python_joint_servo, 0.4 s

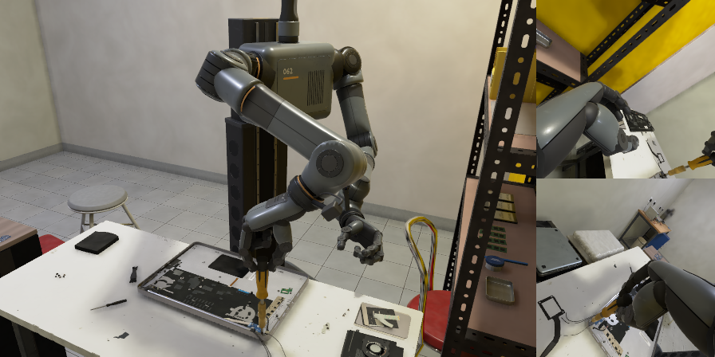R joints 83 62 -101 65 89 -104 151, 582 -499 170, -5 -5 -100, -70 -71 7, 6, tips 16 31 122, 25 62 124, 6 45 63, -14 43 56. L joints 23 4 -48 82 132 21 -19, 561 -226 82, 32 -95 -4, -94 -32 9, 40, tips 16 -18 123, 26 -75 124, 6 -75 124, -13 -40 67. Torso joints 606. Camera 1070 -865 582, -73 57 -38, 61 79 1
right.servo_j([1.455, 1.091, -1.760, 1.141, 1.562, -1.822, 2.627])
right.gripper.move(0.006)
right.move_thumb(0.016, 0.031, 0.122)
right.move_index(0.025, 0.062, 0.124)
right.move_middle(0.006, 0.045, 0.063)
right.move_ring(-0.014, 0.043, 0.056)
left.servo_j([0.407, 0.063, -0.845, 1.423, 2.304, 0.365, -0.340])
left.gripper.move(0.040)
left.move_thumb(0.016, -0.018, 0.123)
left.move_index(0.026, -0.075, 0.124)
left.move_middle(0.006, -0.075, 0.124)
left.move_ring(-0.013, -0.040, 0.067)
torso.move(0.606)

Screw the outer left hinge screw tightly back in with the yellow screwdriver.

right.servo_j([1.512, 1.275, -1.835, 1.474, 1.360, -1.648, 2.418])
right.gripper.move(0.000)
right.move_thumb(0.021, 0.046, 0.118)
right.move_index(0.024, 0.047, 0.118)
left.servo_j([0.407, 0.063, -0.845, 1.423, 2.303, 0.365, -0.340])
left.move_middle(0.006, -0.074, 0.124)
left.move_ring(-0.013, -0.041, 0.066)
